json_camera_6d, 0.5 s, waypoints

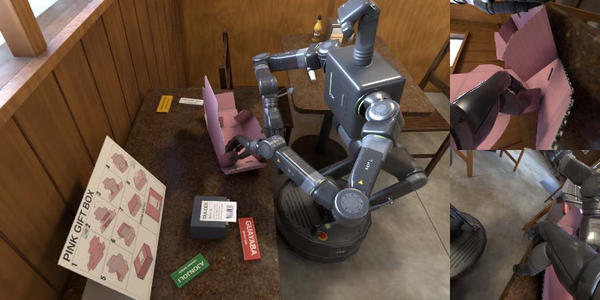R 217 -53 1309, 4 72 70, 18 68 -71, 71, tips 15 4 125, 21 90 126, 4 90 125, -12 92 121, -23 92 108. L 27 27 1200, -70 54 47, 8 71 -70, 0, tips 16 -41 123, 20 -53 125, 5 -50 125, -12 -47 121, -28 -50 110. Base. Camera 899, 0 -72 -70
{"right": {"position": [0.217, -0.053, 1.309], "rotation": [0.983, -0.152, 0.103, 0.180, 0.682, -0.709], "gripper": 0.071, "thumb": [0.015, 0.004, 0.125], "index": [0.021, 0.090, 0.126], "middle": [0.004, 0.090, 0.125], "ring": [-0.012, 0.092, 0.121], "little": [-0.023, 0.092, 0.108]}, "left": {"position": [0.027, 0.027, 1.200], "rotation": [0.709, 0.449, 0.545, 0.083, 0.714, -0.696], "gripper": 0.000, "thumb": [0.016, -0.041, 0.123], "index": [0.020, -0.053, 0.125], "middle": [0.005, -0.050, 0.125], "ring": [-0.012, -0.047, 0.121], "little": [-0.028, -0.050, 0.110]}, "base": [0.000, 0.000, 0.000]}

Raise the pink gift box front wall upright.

{"right": {"position": [0.169, -0.062, 1.287], "rotation": [0.984, -0.147, 0.098, 0.173, 0.685, -0.708], "gripper": 0.073, "thumb": [0.015, 0.003, 0.124], "index": [0.021, 0.090, 0.126], "middle": [0.004, 0.091, 0.125], "ring": [-0.012, 0.091, 0.121], "little": [-0.031, 0.093, 0.108]}, "left": {"position": [0.028, 0.030, 1.204], "rotation": [0.717, 0.440, 0.541, 0.084, 0.716, -0.693], "gripper": 0.000, "thumb": [0.024, -0.077, 0.102], "index": [0.020, -0.031, 0.113], "middle": [0.005, -0.042, 0.120], "ring": [-0.011, -0.041, 0.118], "little": [-0.028, -0.050, 0.110]}, "base": [0.000, 0.000, 0.000]}
